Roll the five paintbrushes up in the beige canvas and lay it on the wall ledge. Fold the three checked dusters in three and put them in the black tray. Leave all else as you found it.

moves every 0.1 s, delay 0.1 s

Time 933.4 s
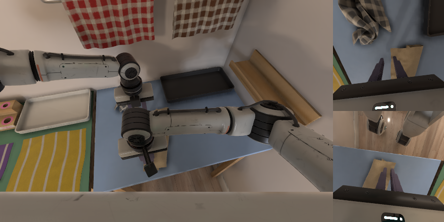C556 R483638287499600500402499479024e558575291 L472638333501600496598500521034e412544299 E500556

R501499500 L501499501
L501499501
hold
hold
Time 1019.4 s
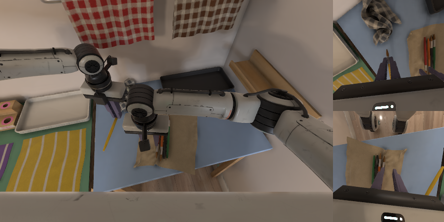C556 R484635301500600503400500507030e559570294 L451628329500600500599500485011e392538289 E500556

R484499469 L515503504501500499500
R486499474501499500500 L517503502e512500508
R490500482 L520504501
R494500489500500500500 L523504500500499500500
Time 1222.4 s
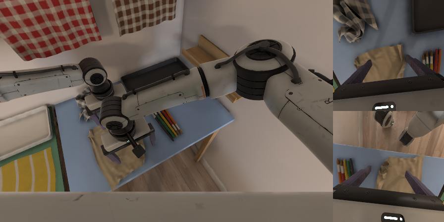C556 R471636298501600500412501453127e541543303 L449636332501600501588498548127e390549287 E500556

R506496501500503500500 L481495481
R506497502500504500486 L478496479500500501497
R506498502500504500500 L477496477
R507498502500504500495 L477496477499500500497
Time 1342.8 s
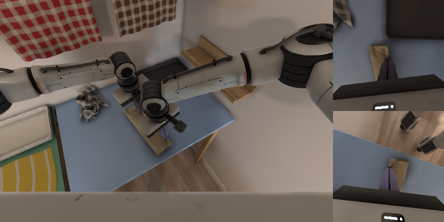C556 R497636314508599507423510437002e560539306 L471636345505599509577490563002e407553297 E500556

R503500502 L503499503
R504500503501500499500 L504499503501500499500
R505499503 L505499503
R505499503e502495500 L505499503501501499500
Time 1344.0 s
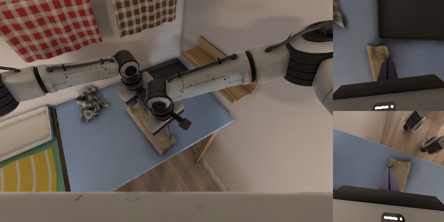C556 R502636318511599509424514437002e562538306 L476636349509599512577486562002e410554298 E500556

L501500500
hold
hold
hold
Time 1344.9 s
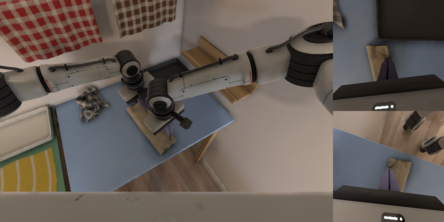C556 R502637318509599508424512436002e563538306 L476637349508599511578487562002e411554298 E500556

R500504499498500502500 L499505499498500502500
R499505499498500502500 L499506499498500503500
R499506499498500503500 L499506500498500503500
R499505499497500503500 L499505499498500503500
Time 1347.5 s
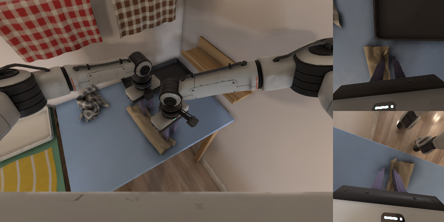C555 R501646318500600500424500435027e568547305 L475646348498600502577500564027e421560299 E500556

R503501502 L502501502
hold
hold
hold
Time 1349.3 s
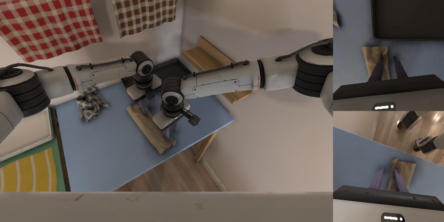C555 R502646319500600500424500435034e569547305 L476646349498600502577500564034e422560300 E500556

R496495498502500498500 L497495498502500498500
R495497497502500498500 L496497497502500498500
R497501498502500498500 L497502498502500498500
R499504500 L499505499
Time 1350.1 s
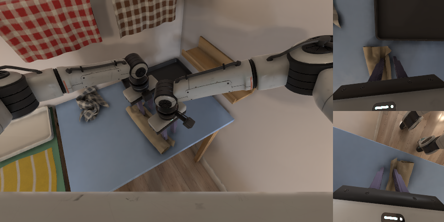C556 R502642318504600503423505436034e566543305 L477642349502600506578495563034e418557300 E500556

hold
hold
hold
hold
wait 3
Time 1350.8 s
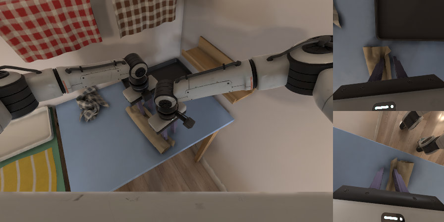C556 R502642318504600503423505436034e566543305 L476642349502600506578495563034e418557300 E500556

R502500502 L503500502
R505500503 L505500504
R506500504 L506500504
R505500504 L506500504
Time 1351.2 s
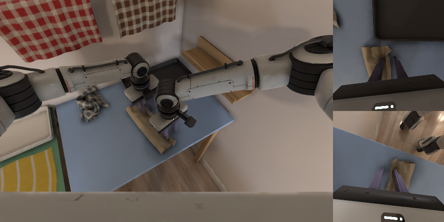C556 R504642319504600503423505436034e567543305 L478642350502600506578495563034e419557300 E500556

R505500504 L506499504
R506500504501500500495 L505499504500500500495
R506500505 L506500504
R506500505500500500490 L506500504501500500490
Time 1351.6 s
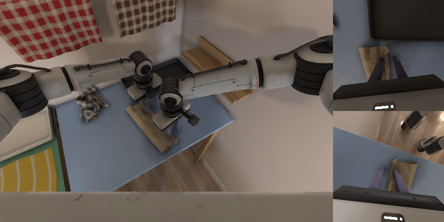C556 R506642321504600504423506436034e569543305 L480642352502600506578495562034e423557301 E500556

R506500504 L505500504
R506500504500500500496 L505500505500500500486
R506500504 L506500505
R505500504 L506500504
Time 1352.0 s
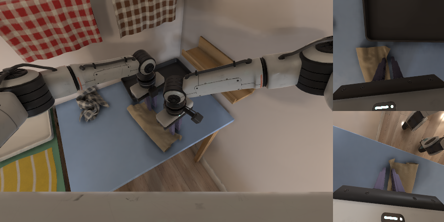C556 R509642323504600504423506436020e572542305 L483642354502600506578495562020e426557302 E500556

R503498503 L504497502
R502495501 L502494501501500499500
R501493500501500499500 L501493501
R501493500 L500494501501500499500
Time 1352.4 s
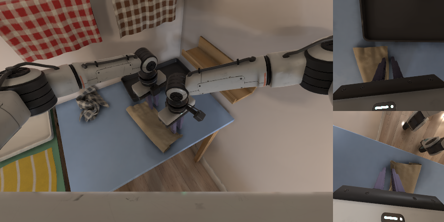C556 R510641324504600504423506436020e573542304 L484640355503600507578494562020e427556302 E500556

hold
L500499500
R500500500
hold
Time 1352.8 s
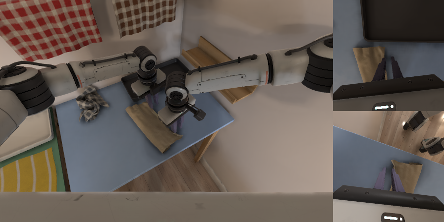C556 R510639324505600505423507436020e573541305 L484639355503600508578493562020e426556302 E500556

hold
R499499499 L499499500
R498497498500500500510 L497497499500500500510
R496493495 L494494499
R494491492500500500520e497492501 L492491499500500500520
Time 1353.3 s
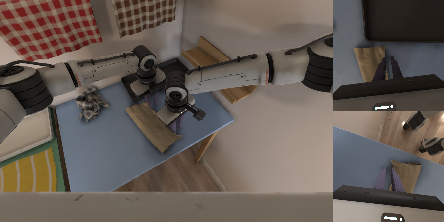C556 R510638323505600505423507436020e573540305 L484638355503600508578493562020e426556302 E500556

R493490490e494490502 L489490498
R491491488500500500506e495494501 L487490497499500501507e487493499
R490493486499500501500 L483493496
R490496485499500501506 L480495496499500502506
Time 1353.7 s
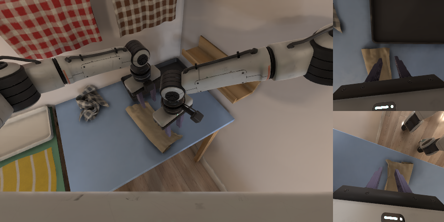C556 R506633319505600505423507436046e571537305 L479633354503600507578493562046e421553302 E500556

R489499484499500501500 L478499494499499502500
R488500484498500501506 L477499494499499502506
R488501484498500502500 L476500494498499502500
R489501483498500502506 L477501494498499502506
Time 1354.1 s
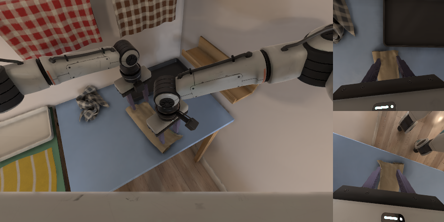C556 R501633312503600502423504436058e569538306 L469633351500600506577496563058e413552300 E500556

R490501485 L479500495
R491501488499500501500 L482500496499500502500
R493501491 L487500497
R496500494499500501500 L492500498
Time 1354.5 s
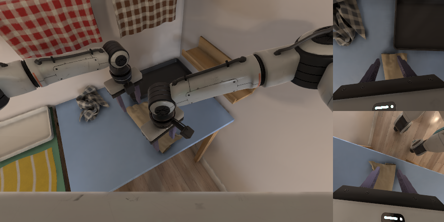C556 R497634306501600501423501436064e567539306 L460633349497600504577500564064e407551298 E500556

hold
hold
hold
hold
R500501500
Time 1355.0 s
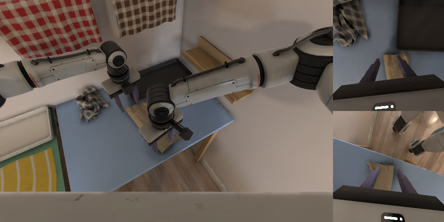C556 R496634304500600500423500436064e566540306 L458633349497600504577500564064e406551297 E500556

L500501500
R500502500 L500502500
R500503500 L500504500499499500500
R500505500 L500505500
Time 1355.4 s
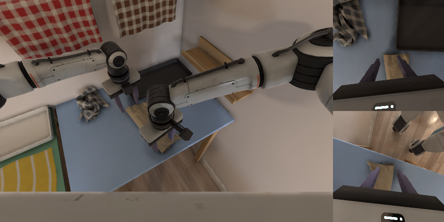C556 R496634304500600500423500436064e566540306 L458634349497600504577500564064e406551297 E500556

R500505500 L500506500
R500505500e498501500 L500506500
R500506500500500500497e498501500 L500506500500500500497
R500506500e499501500 L500505500499500499497
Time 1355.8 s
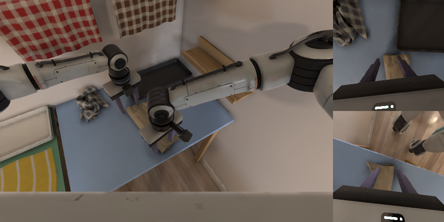C556 R496637304500600500423500436064e566541306 L459636349497600503577501564064e407553297 E500556

R499505500 L500505500
R499505500 L500505500
R500505500 L500506500
R500505500 L500506500
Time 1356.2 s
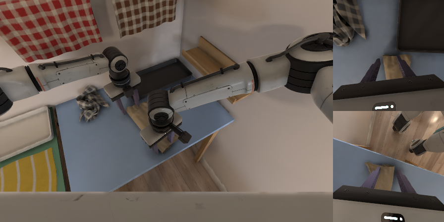C556 R496639304500600500423500436061e565542306 L459639349498600502576500564061e407554297 E500556

R500505500 L500506500
R500505500 L500506500499500500500
R500505500 L500505500
R500504500 L500504500500500499500
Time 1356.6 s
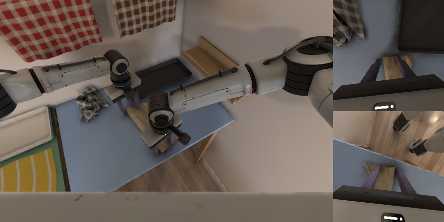C556 R496641305500600500423500436061e564543305 L458641349498600501577501564061e408555297 E500556

R500503500 L500503500
R499502500 L500502500
L500501500
R500500500
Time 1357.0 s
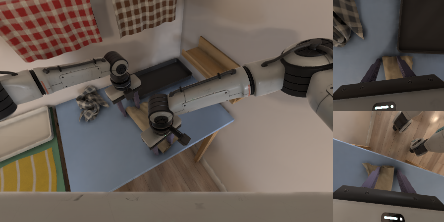C556 R496642305500600500423500436061e564544305 L459642349499600501577500564061e408556297 E500556

hold
R500500500500500501492 L500500500500500500492
hold
hold
hold
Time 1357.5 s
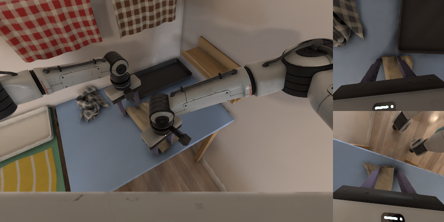C556 R496642305500600500423500436060e565544305 L458642349499600501577500564061e408556297 E500556

hold
hold
R500500500500500500492 L500500500500500500492
hold
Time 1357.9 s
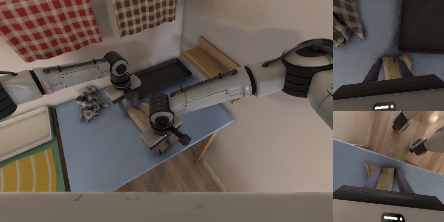C556 R496642305500600500423500436045e565544305 L458642349499600501577500564046e408556297 E500556

R500500500500500500492 L500500500500500500492
hold
R500500500500500500492 L500500500500500500492
hold
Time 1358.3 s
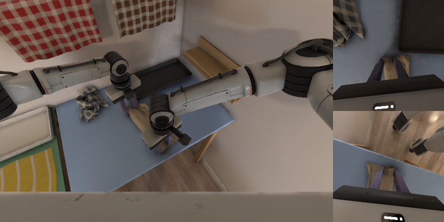C556 R496642305500600500423500436030e565544305 L458642349499600501577500564030e408556297 E500556

R500500500500500500492 L500500500500500500493
hold
hold
hold
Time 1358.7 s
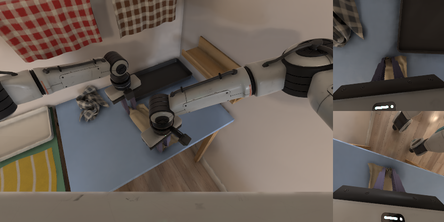C556 R496642305500600500423500436021e565544305 L458642349499600501577500564022e408556297 E500556

hold
hold
hold
hold
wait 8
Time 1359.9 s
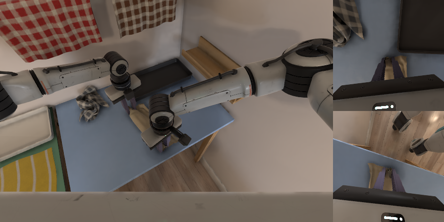C556 R496642305500600500423500436021e565544305 L458642349499600501577500564022e408556297 E500556

hold
hold
hold
hold
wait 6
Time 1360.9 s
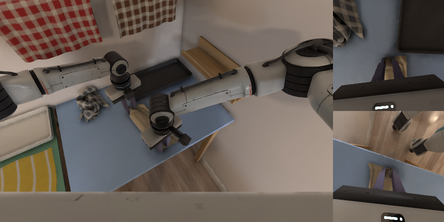C556 R496642305500600500423500436021e565544305 L458642349499600501577500564022e408556297 E500556

hold
hold
hold
hold
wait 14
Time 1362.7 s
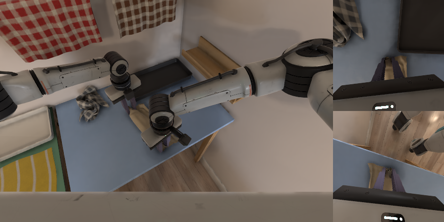C556 R496642305500600500423500436021e565544305 L458642349499600501577500564022e408556297 E500556

hold
hold
hold
hold
hold
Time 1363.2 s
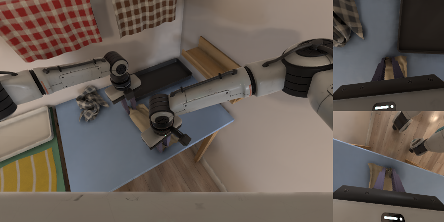C556 R496642305500600500423500436021e565544305 L458642349499600501577500564022e408556297 E500556

hold
hold
hold
hold
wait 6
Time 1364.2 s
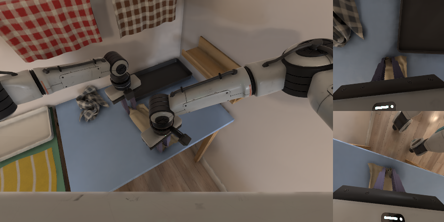C556 R496642305500600500423500436021e565544305 L458642349499600501577500564022e408556297 E500556

hold
hold
hold
hold
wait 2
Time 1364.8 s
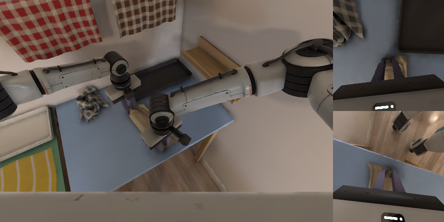C556 R496642305500600500423500436021e565544305 L458642349499600501577500564022e408556297 E500556

hold
hold
hold
hold
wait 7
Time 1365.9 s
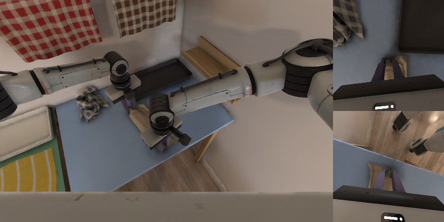C556 R496642305500600500423500436021e565544305 L458642349499600501577500564022e408556297 E500556

hold
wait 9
R500500500500500500492 L500500500500500500490
hold
hold
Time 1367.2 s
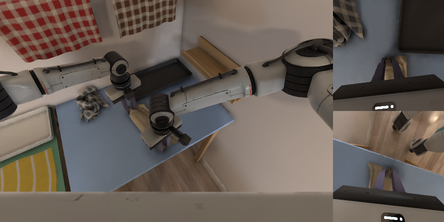C556 R496642305500600500423500436021e565544305 L458642349499600501577500564022e408556297 E500556

hold
hold
hold
R500500500500500500493 L500500500500500500494
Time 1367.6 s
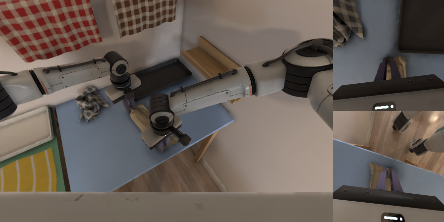C556 R496642305500600500423500436014e565544305 L459642349499600501577500564013e408556297 E500556

R500500500500500500493 L500500500500500500494
hold
hold
hold
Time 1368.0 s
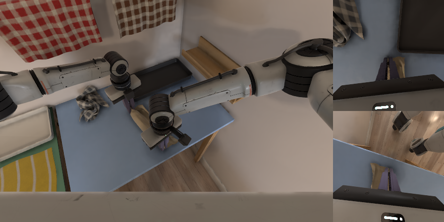C556 R496642305500600500423500436005e565544305 L459642349499600501577500564008e408556297 E500556

hold
hold
hold
hold
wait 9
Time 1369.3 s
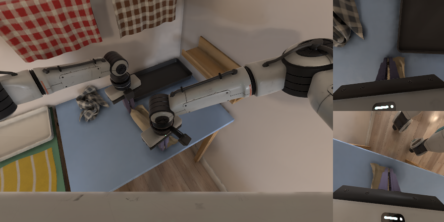C556 R496642305500600500423500436005e565544305 L459642349499600501577500564008e408556297 E500556

hold
hold
hold
hold
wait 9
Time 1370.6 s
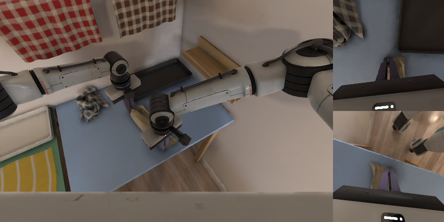C556 R496642305500600500423500436005e565544305 L459642349499600501577500564008e408556297 E500556

hold
hold
hold
hold
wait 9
